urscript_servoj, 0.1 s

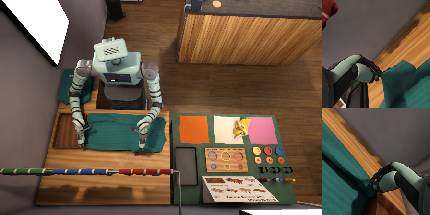R joints 17 34 -15 104 32 -68 48, 536 -274 66, 26 0 -96, 96 1 26, 0, tips 15 37 102, 19 48 105, 3 46 104. L joints 32 16 -9 107 37 -101 52, 563 191 165, 20 0 -98, -98 -1 -20, 0, tips 13 -45 101, 19 -46 106, 4 -36 100. Torso joints 287. Base. Camera 761 280 1495, -37 3 -93, -2 100 4
servoj([0.2986, 0.5947, -0.2644, 1.8218, 0.5545, -1.1786, 0.8443]) # right
rq_move(255) # right
set_thumb([0.015, 0.037, 0.102]) # right
set_index([0.019, 0.048, 0.105]) # right
set_middle([0.003, 0.046, 0.104]) # right
servoj([0.5658, 0.2829, -0.1533, 1.8631, 0.6418, -1.7605, 0.9156]) # left
rq_move(255) # left
set_thumb([0.013, -0.045, 0.101]) # left
set_index([0.019, -0.046, 0.106]) # left
set_middle([0.004, -0.036, 0.100]) # left
set_torso([0.287])
set_base([0.000, 0.000, 0.0000])

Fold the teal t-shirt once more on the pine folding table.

servoj([0.2870, 0.5775, -0.2915, 1.7534, 0.5083, -1.1012, 0.8241]) # right
set_thumb([0.017, 0.060, 0.089]) # right
set_index([0.016, 0.027, 0.094]) # right
set_middle([0.004, 0.037, 0.100]) # right
servoj([0.5328, 0.2949, -0.1876, 1.8163, 0.6018, -1.6677, 0.9007]) # left
set_thumb([0.014, -0.048, 0.100]) # left
set_index([0.017, -0.035, 0.102]) # left
set_middle([0.003, -0.041, 0.103]) # left
set_torso([0.306])
set_base([0.000, 0.000, -0.0003])
